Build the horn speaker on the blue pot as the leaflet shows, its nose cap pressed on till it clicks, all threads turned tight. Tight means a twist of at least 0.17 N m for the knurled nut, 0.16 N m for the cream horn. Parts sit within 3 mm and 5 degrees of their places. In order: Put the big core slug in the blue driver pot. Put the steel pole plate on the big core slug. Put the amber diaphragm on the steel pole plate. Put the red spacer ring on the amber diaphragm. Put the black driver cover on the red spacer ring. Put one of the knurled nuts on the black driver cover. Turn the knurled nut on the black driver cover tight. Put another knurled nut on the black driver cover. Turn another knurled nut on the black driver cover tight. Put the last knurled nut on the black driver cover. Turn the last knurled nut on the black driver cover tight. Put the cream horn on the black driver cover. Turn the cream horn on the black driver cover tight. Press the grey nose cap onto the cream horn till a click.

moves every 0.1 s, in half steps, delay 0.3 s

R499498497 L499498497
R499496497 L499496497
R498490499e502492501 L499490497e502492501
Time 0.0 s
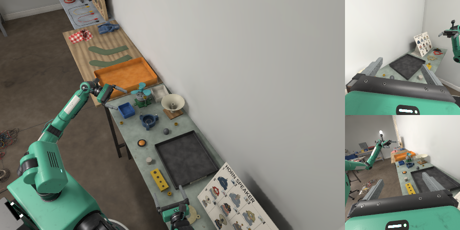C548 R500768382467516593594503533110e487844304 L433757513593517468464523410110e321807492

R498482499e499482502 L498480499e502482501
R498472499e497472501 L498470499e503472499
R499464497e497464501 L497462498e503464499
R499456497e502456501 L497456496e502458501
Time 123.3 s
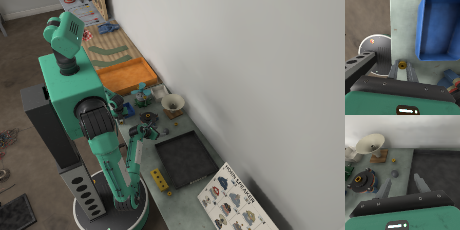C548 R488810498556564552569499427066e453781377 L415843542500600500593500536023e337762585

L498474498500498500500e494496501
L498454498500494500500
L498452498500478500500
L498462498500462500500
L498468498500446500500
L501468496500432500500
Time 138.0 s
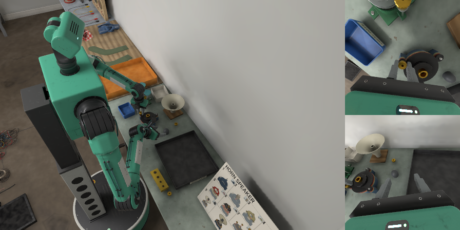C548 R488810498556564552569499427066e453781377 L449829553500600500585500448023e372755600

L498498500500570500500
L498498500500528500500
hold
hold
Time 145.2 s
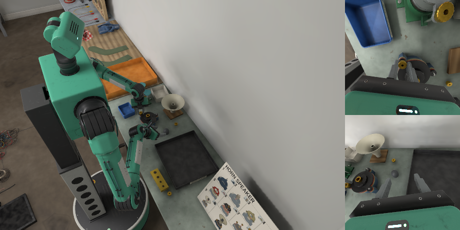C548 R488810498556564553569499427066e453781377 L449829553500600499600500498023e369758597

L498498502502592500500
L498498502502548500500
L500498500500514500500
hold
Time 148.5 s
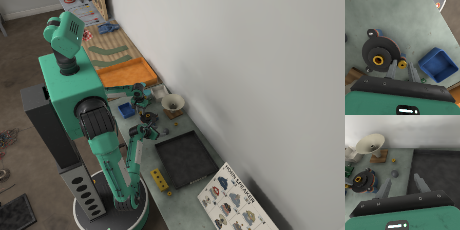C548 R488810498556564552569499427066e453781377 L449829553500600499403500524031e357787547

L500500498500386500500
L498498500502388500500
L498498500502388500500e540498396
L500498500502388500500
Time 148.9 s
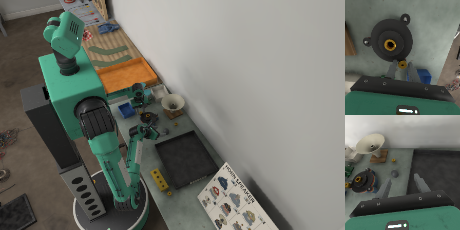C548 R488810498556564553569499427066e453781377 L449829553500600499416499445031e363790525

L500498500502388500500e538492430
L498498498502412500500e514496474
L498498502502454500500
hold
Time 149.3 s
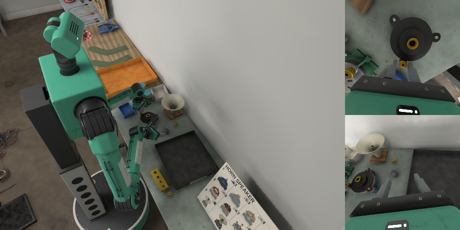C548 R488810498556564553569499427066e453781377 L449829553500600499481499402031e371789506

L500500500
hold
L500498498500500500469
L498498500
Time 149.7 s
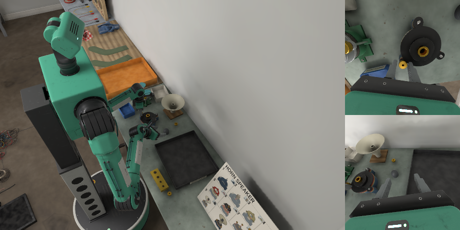C548 R488810498556564553569499428066e453781377 L449829553499600500512500401031e371789505

hold
hold
L498498502500526498500
L498498502500570498500e467508568
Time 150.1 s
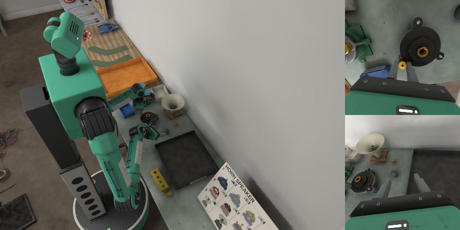C548 R488810498556564553569499427066e453781377 L449829553499600500512500401023e371789505

L498498502500602500500
L498498502500616500500e456504613
L498498502500618500500
L498498500500618500500
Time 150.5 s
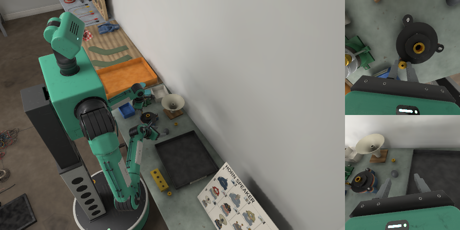C548 R488810498556564553569499428066e453781377 L449829553500600500471500404023e366790516

L498498500500618500500e476484616
L498498500500618500500
L498498500500618500500
L498498500500618500500
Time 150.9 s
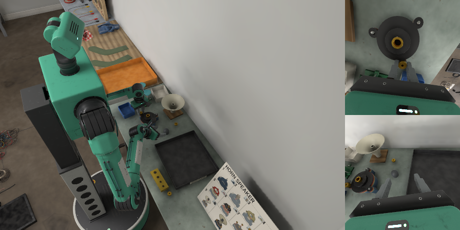C548 R488810498556564553569499428066e453781377 L449829553500600500409500458023e359789539

L498498500500618500500
L498498500500618500500e508460602
L498498500500618500500
L498498500500618500500
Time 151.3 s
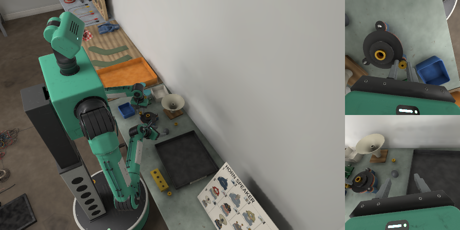C548 R488810498556564553569499428066e453781377 L449829553500600500408500538023e357783560

L498498500500618500500
L498498500500618500500
L498498500500618500500
L498498500500618500500
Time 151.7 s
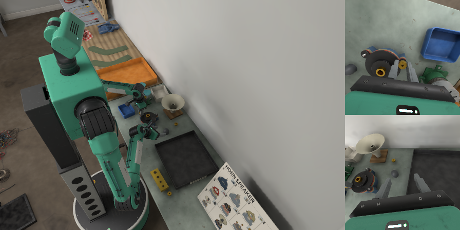C548 R488810498556564552569499427066e453781377 L450829553500600500467500594023e360774578

L498498500500618500500
L498498500500618500500
L498498500500618500500
L498496500500618500500
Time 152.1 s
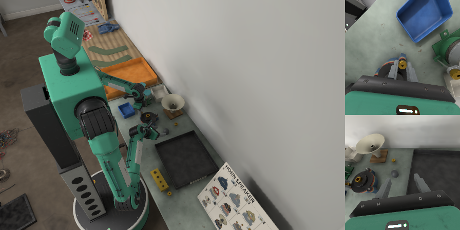C548 R488810498556564553569499427066e453781377 L450829553500600500548500588023e365766590

L498496500500618500500
L498496500500618500500
L498496500500618500500
L498496500500618500500
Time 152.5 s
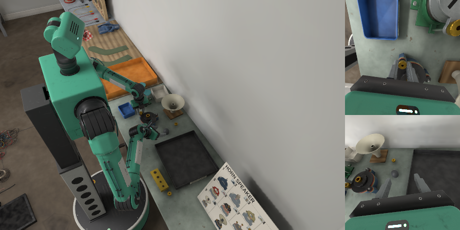C548 R488810498556564552569499427066e453781377 L450829553500600500597500524023e370758598

L498496500500592500500
L498496500500548500500
hold
hold
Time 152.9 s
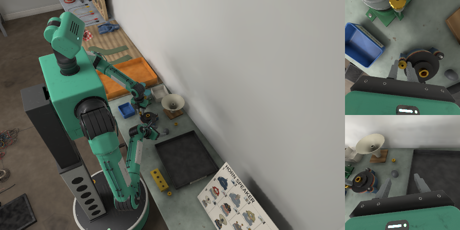C548 R488810498556564552569499427066e453781377 L449829553500600500586500448023e375751603

L498496500500500500510
L498496500500500500508
hold
hold
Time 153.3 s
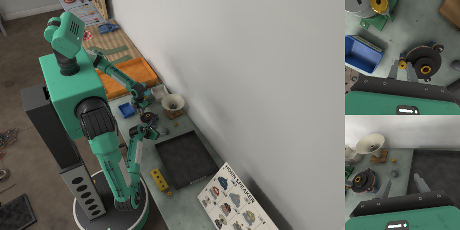C548 R488810498556564553569499427066e453781377 L449829553500600500582500443024e375751603

L500500498500492500500
L500500498500456500500
L498498498500416500500
L498498498502394500500
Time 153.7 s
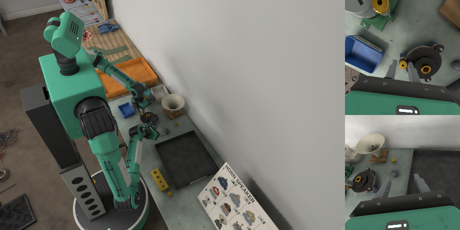C548 R488810498556564552569499428066e453781377 L449829553500600500583500445031e375751603

L498498498502390500500
L500498498500388500500
L498498498500388498500
L498500498502390498500
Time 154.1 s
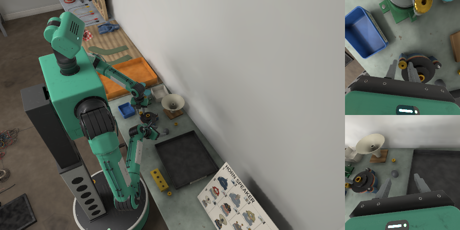C548 R488810498556564552569499428066e453781377 L449829553500600500600500510031e371756599

L498500498500390500500
L500498500500390500500
L500498500500388500500
L498498498502390500500
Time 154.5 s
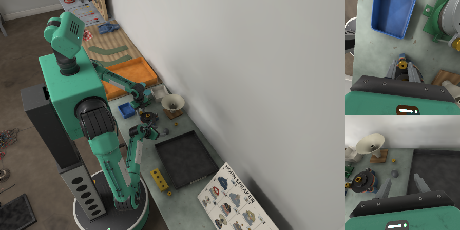C548 R488810498556564552569499428066e453781377 L449829553500600500563500578031e366763592

L498498498500388500500
L498498498500390500500
L500500500500388500500
L500500498502388500500
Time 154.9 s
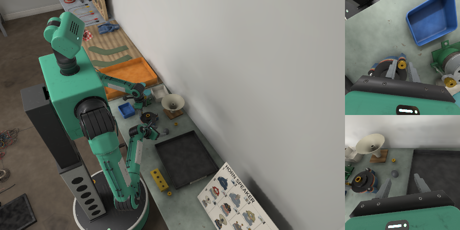C548 R488810498556564552569499428066e453781377 L449829553500600500488500599031e361771582

L498498498502388500500
L498498498502390500500
L498498500500392500500
L498500500500390500500
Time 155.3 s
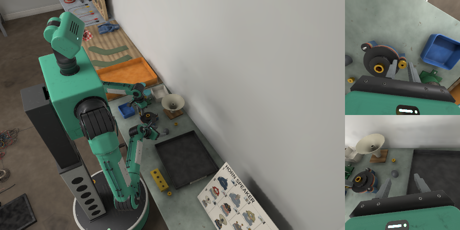C548 R488810498556564552569499428066e453781377 L449829553500600500420500560031e358780567

L498500500502390500500
L498498498502390500500
L500498498502398500500e515518407
L500498498502432500500
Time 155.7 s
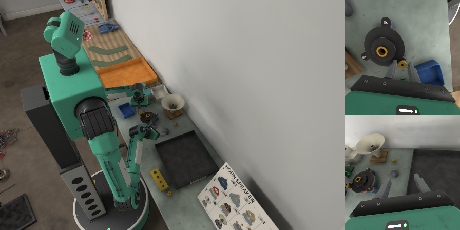C548 R488810498556564552569499427066e453781377 L449829553500600499401499485031e358787547

hold
hold
hold
hold
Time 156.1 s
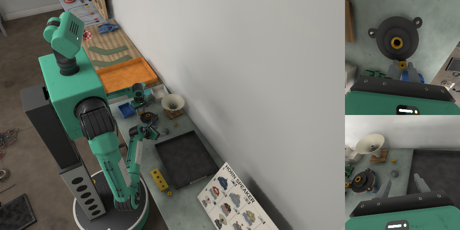C548 R488810498556564553569499427066e453781377 L449829553499600500421499439031e360789534

L498498500500500498469
hold
hold
hold
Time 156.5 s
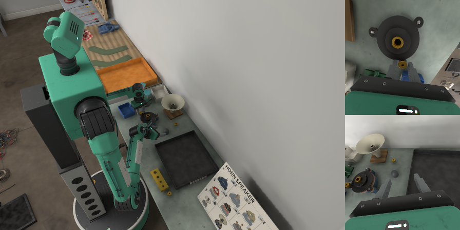C548 R488810498556564553569499427066e453781377 L449829553500600500420500439023e360789534

L500500500500524500500
L500498500500564500500
L500498498500596500500e487482593
L500498498500608500500
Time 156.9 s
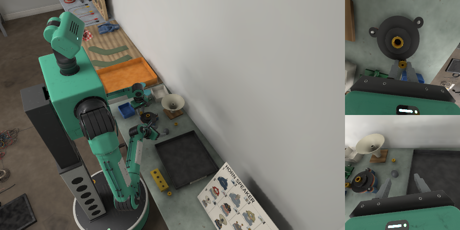C548 R488810498556564553569499428066e453781377 L449829553500600500417500444023e359789536

L498498498500608500500
L498498498500608500500
L498498498500608500500
L498498498500608500500
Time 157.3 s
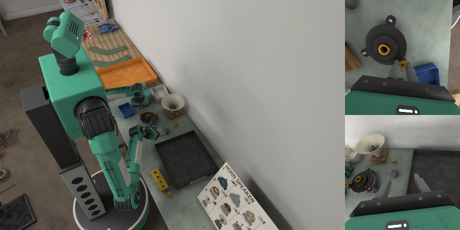C548 R488810498556564552569499428066e453781377 L450829553500600500401500513023e357785555

L498498498500606500500
L496498497500608500500
L496498497500608500500
L496498499500608500500
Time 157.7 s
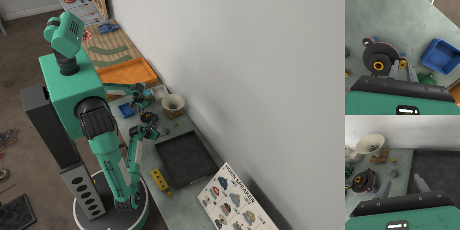C548 R488810498556564552569499427066e453781377 L450829553500600500438500578023e359777572

L496498499500608500500
L496498499502606502500
L496498499502608502500
L496498499502608500500
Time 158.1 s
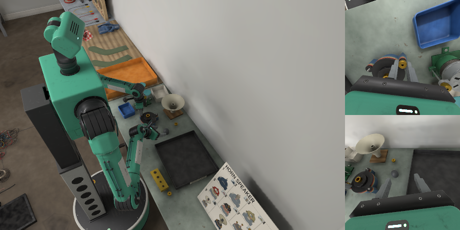C548 R488810498556564552569499427066e453781377 L450829553501600500510500599023e362769585

L496498499500608500500
L496498499500608500500
L496498501502610500500
L498498502502608500500
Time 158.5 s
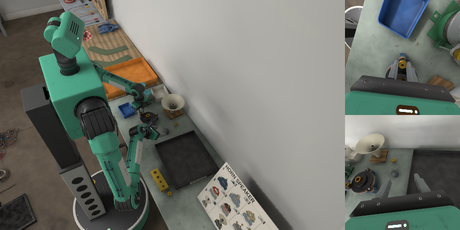C548 R488810498556564553569499427066e453781377 L450829553500600500577500564023e367762594

L498498502502608500500
L498498502502608500500
L498498502502610500500
L498498502502610500500
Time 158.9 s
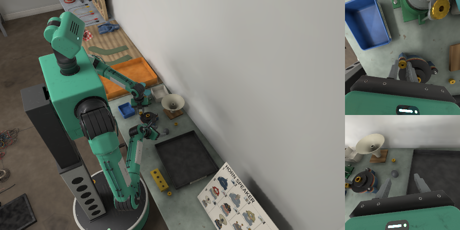C548 R488810498556564553569499427066e453781377 L449829553500600499600500492023e372755600

L498498502502586500500
L498498500502546500500
L498498500
hold
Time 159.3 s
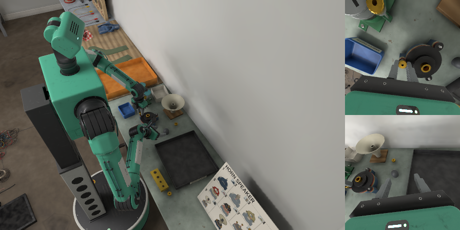C548 R488810498556564552569499427066e453781377 L449829553500600500570500429023e376749605

hold
L498498500500532500500
L498498500500562500500
L498498500500578500500
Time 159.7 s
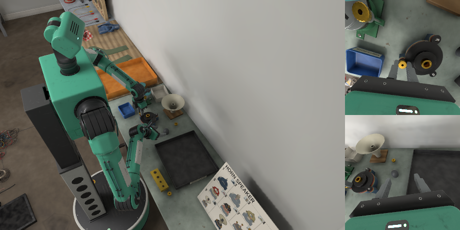C548 R488810498556564553569499427066e453781377 L449829553500600500566500425023e377749605

L500498500500574500500
L500498500502548500500
hold
hold
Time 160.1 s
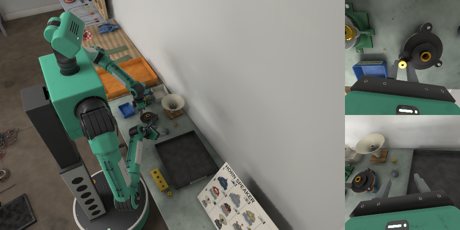C548 R488810498556564553569499427066e453781377 L449829553500600499524499403024e379745607

hold
L500498500500500500510
L500498500500500500508
hold
hold
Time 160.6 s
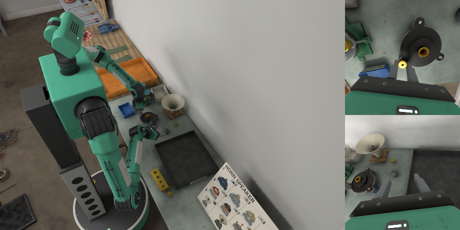C548 R488810498556564553569499427066e453781377 L449829553500600500516500401029e380744608

hold
hold
hold
L500498498
L500486498
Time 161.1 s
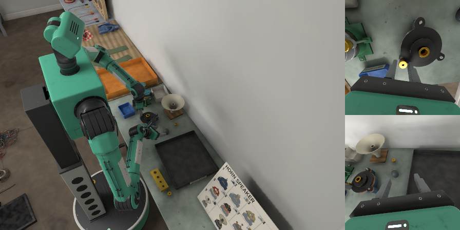C548 R488810498556564552569499428066e453781377 L449829553500600500516500401031e380744608

L500466498
L507450493
L521444483
L542452475500492500500
L560464472500476500500
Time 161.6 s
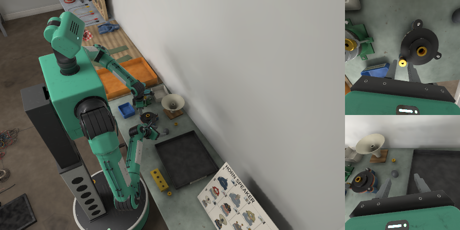C548 R488810498556564552569499427066e453781377 L450823553500600500516500401031e381742609

L572480473500458500503
L576494476500444500500
L578504478502432500505
L577512480502422500500
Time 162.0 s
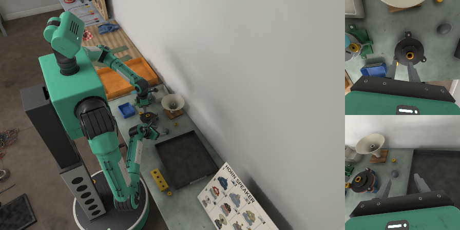C548 R488810498556564552569499427066e453781377 L461816548500600499531499405031e390745606

L577516480500416498503
L577518480500414498500
L575520480500414498500
L575522482502418500500
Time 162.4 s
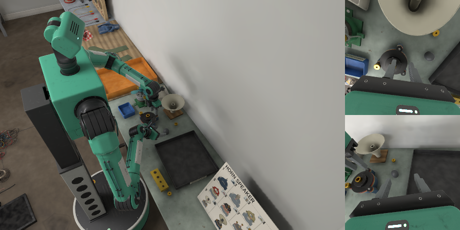C548 R488810498556564552569499427066e453781377 L478818544500600500576500435039e402753596

L573524482502422500500
L571524481500430498500
L565526484500442498500
L562528486500454498500
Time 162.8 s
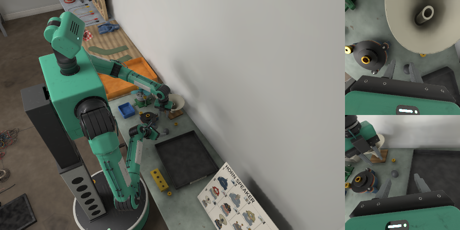C548 R488810498556564552569499427066e453781377 L494823540499600500599501489039e412760583

L554526487502470498500
L544522488
L527514494
L510506497
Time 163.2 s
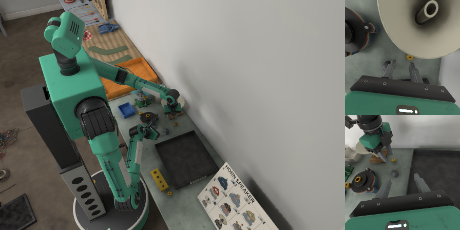C548 R488810498556564552569499427066e453781377 L507829537500600500597500523039e422763572

hold
hold
hold
hold
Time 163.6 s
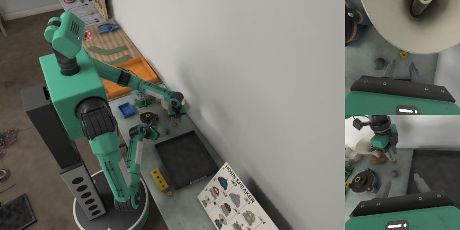C548 R488810498556564553569499427066e453781377 L511831536500600500597500524039e425762568

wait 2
L499516504498500500500
L501532508
L498544512
L498544514
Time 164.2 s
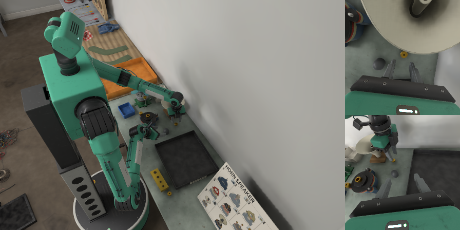C548 R488810498556564553569499427066e453781377 L511831536500600500597500523039e425762568

L496536514
L496524512
L497510506
hold
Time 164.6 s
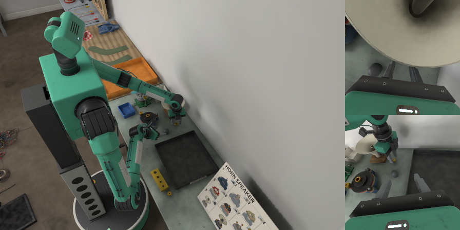C548 R488810498556564553569499427066e453781377 L511841539500600500597500523039e425764566

hold
L498496500500500500461
hold
L498498500
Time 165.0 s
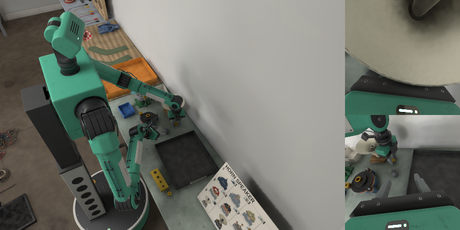C548 R488810498556564553569499428066e453781377 L511843540500600500597500523039e425764566

hold
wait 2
L501476490
L501454480500498500500
L497446479500488500500
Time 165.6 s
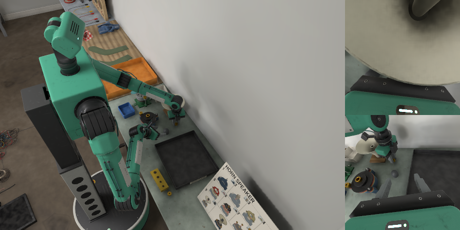C548 R488810498556564553569499428066e453781377 L511843540500600500597500523023e425764566

L488456484500472500500
L479466491500454500500
L474474497500438500500
L472480500500426500500
